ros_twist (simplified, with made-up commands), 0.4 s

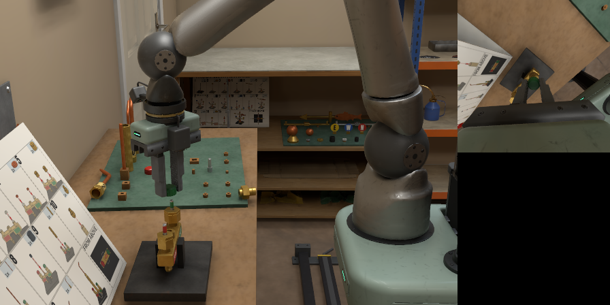R 448 132 144, 0 0 -100, -70 -71 0, 24. Base. Camera 291 1065 549, 5 -94 -35, -100 -5 -2

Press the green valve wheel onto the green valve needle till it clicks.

twist: {linear: {x: -0.011, y: 0.011, z: -0.014}, angular: {x: 0.00, y: 0.00, z: 0.00}}
gripper: {position: 0.000}
cmd_vel: {linear: {x: 0.000, y: 0.000}, angular: {z: 0.000}}
